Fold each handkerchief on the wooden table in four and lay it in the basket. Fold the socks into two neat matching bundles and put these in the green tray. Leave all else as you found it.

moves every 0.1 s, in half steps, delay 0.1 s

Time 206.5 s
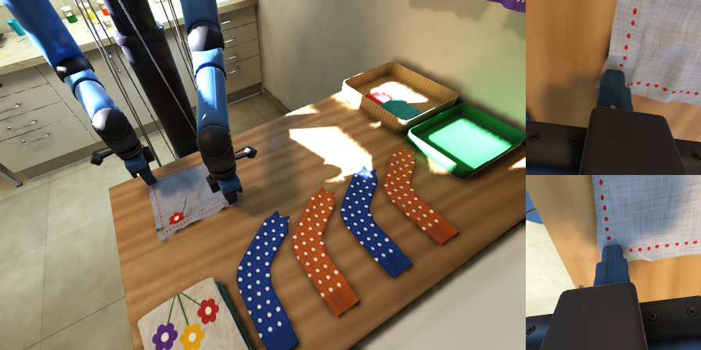C550 R398649369500600500547500412000e348583431 L465650349500600499453500588000e455569425

R515474501
R524440504
R518454502
R504490499
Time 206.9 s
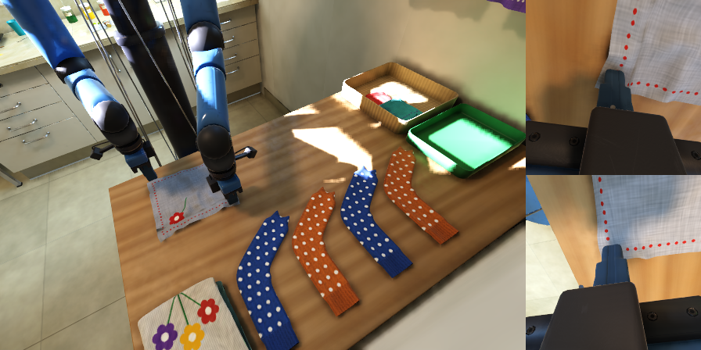C550 R402642369500600499547499412000e349583430 L465650349500600499453500588000e455569425

R499508497
R498510499
R498510499
R498514499
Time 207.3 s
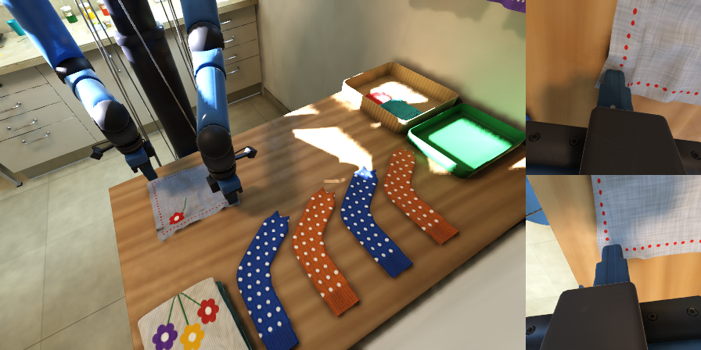C550 R401643369500600500547500412000e349583430 L465650349500600499453500588000e455569425

R496514499
R496512499
R496512499
R498512499
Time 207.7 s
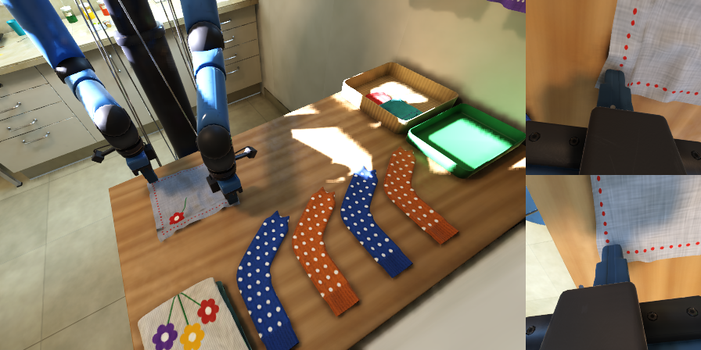C550 R401646369500600500547500412000e349583430 L465650349500600499453500588000e455569425

R498510499
R496510499
R496510499
R498508499
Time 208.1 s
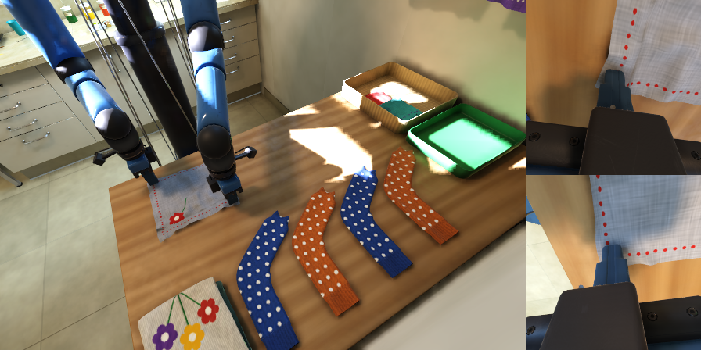C550 R400648369500600500547500412000e349583430 L465650349500600499453500588000e455569425

R498506499
R496506499
R496506499
R497504501
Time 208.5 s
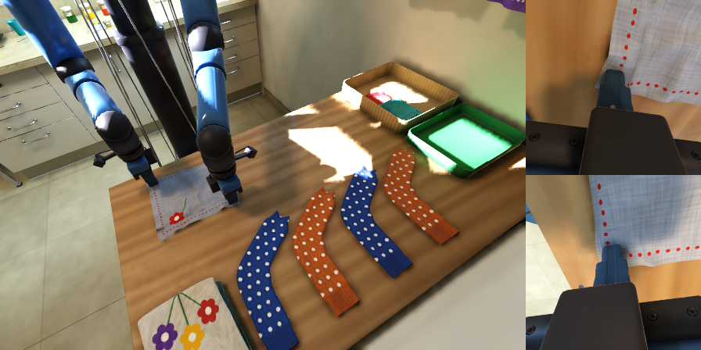C550 R399650369500600500547500412000e349583430 L465650349500600499453500588000e455569425

R497502501
R497504501
R496504501
hold
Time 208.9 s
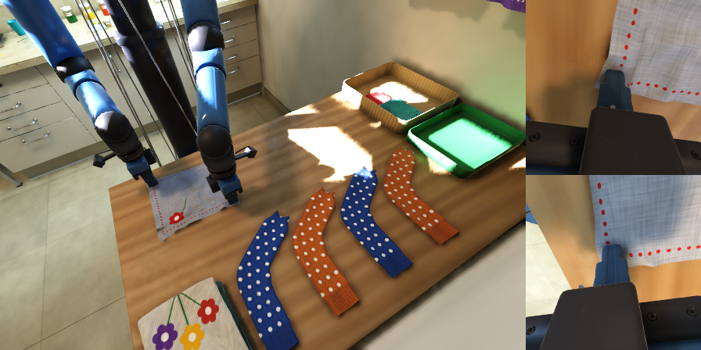C550 R399650369500600500547500412000e349583431 L465650349500600499453500588000e455569425

R495504503
R494504506
R493504508
R493504508
